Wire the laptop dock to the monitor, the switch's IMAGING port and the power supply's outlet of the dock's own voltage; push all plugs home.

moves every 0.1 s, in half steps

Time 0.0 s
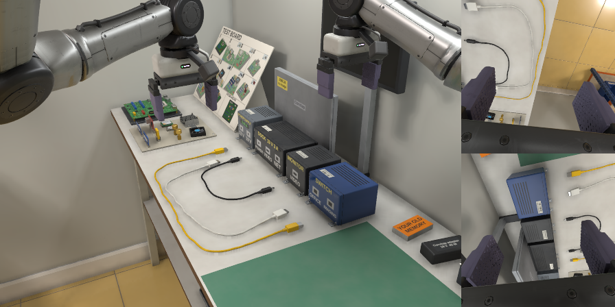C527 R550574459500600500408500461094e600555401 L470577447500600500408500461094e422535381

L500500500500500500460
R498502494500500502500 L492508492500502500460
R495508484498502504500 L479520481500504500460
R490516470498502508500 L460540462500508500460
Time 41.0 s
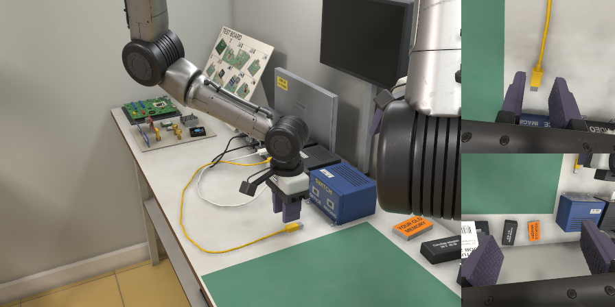C527 R563585415477596518438471573094e539546333 L519641447500600500460500592031e453557477

L502548502e524504491
L502540502
L502530502
L500516500
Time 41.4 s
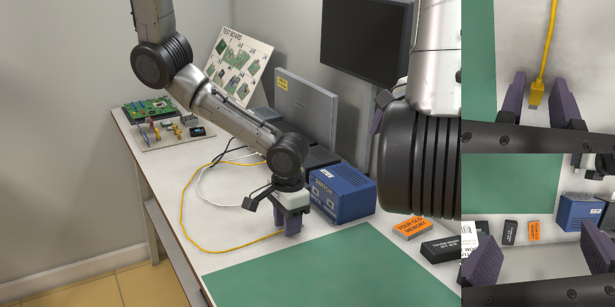C527 R563585415477596518438472573094e539546333 L520649447500600500460500592031e457558475

hold
hold
L500500500500500500469
hold
hold
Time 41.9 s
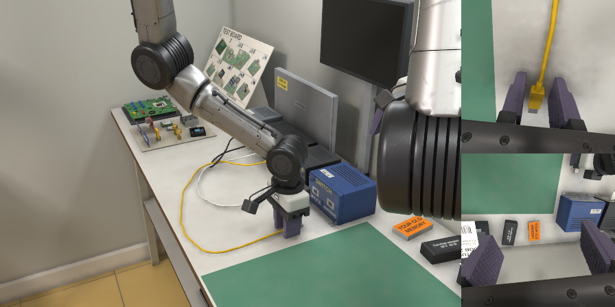C527 R563585415477596518438471573094e539546333 L520650447500600500460500592025e458558475

hold
hold
hold
hold
hold
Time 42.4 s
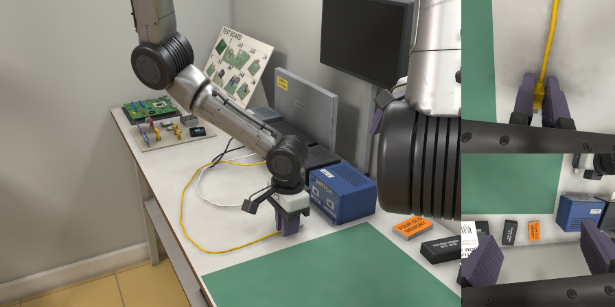C527 R563585415477596518438471573094e539546333 L520650447500600500460500592014e458558475

L500476500
L504454502
L535450512
L565462522
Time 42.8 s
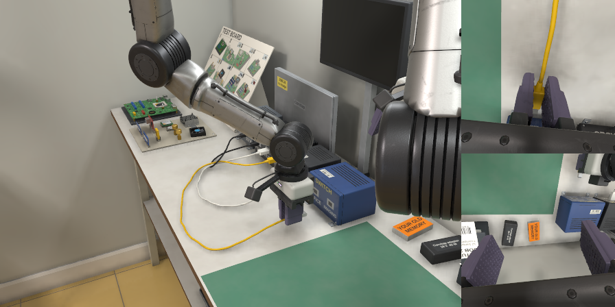C527 R563585415477596518438471573094e539546333 L524642449500600500460500592014e456557477

L575480524
L553498519
L525506513
hold
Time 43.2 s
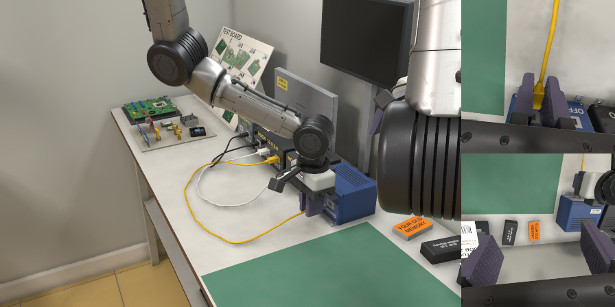C527 R563585415477596518438472573094e539546333 L534641452500600500460500592014e465557477

hold
hold
L506500502
L514500505
L518500507
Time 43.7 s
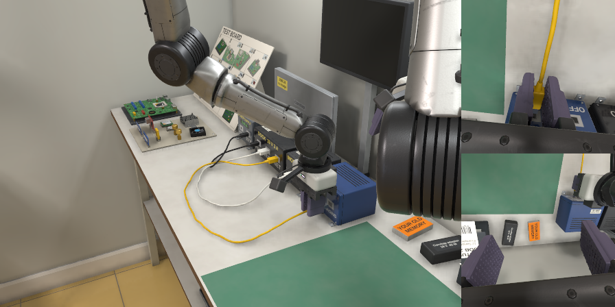C527 R563585415477596518438471573094e539546333 L535641453500600500460500592014e466557477

L516500507
L519498509
L525496511502502498500
L535494514504502494500
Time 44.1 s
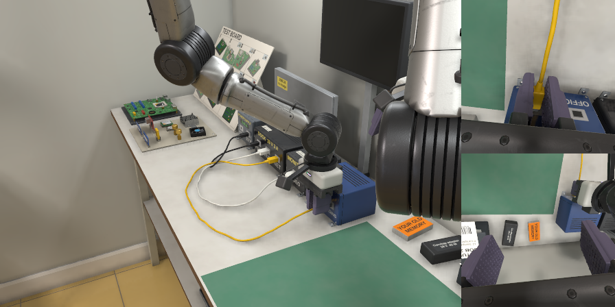C527 R563585415477596518438471573094e539546333 L538641454500600500460500592014e470557477

L539492516e523494509
L539492516
hold
L533492514502500492500
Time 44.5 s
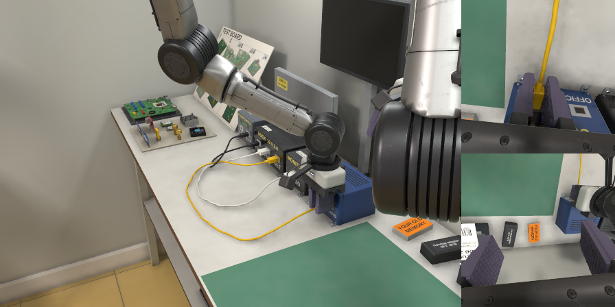C527 R562585414477596518438471573094e539546333 L539641455500600500461500592014e472556478

hold
hold
L516496507502500496500
L502500502500500500511
L500500500
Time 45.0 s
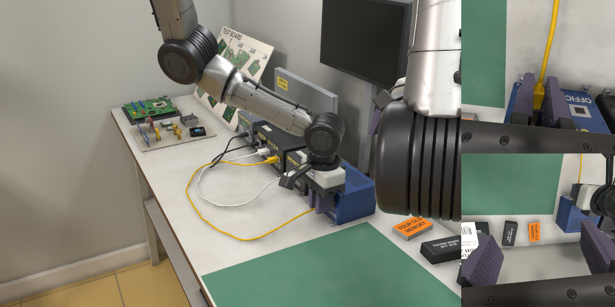C527 R563585415477596518438471573094e539546333 L539641455500600500461500592014e471556478

hold
hold
hold
hold
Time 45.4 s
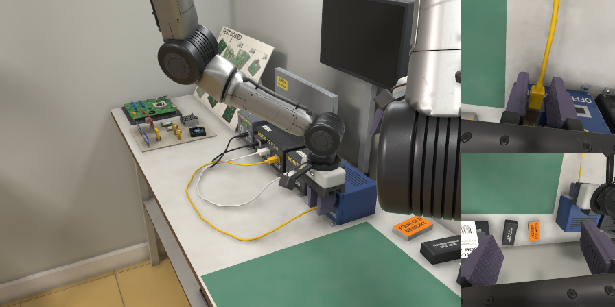C527 R563585415477596518438471573094e539546333 L539641455500600500461500592025e471556478

L498498500500500500515
L496484498
L494466496500500500526
L484444493
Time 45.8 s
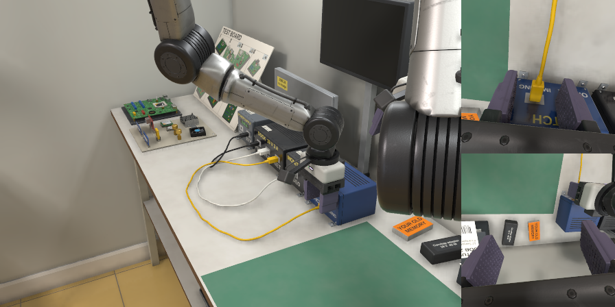C527 R563585415477596518438471573094e539546333 L538636454500600500461500592053e469556479

L469430488
L451430481
L441434475e441494519
L436440473e443492517
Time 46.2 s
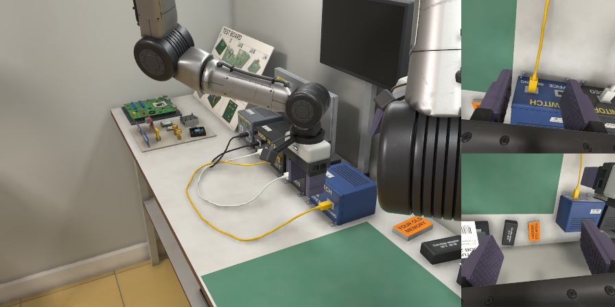C527 R563585415477596518438471573094e539546333 L530623451500600500461500592060e458555483

L443444475
L455458480
L469472486
L486486493
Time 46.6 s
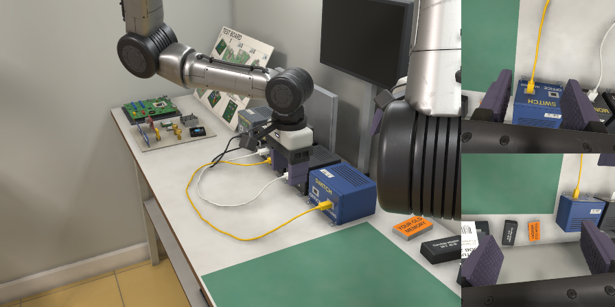C527 R563585415477596518438471573094e539545333 L520614447500600500461500592060e449554485

hold
hold
hold
hold
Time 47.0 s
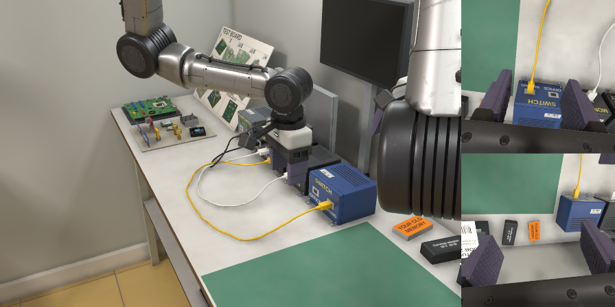C527 R563585415477596518438471573094e539545333 L520613446500600500461500592060e448554484

hold
hold
hold
hold
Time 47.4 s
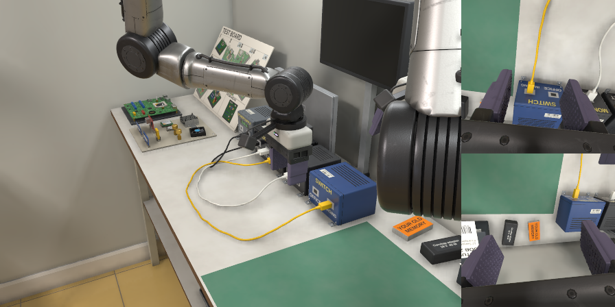C527 R563585415477596518438471573094e539545333 L520613446500600500461500592060e448554484

done
